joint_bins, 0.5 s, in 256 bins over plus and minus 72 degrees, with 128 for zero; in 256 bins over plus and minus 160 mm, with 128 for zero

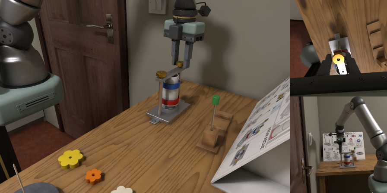R joints 47 30 -18 94 11 58 121, 310 -469 151, 0 0 -100, -16 -99 0, 34. Torso joints 513. Camera -245 -762 349, 70 55 -46, 61 -79 0

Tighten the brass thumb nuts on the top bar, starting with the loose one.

146 126 153 128 113 127 33 78 127
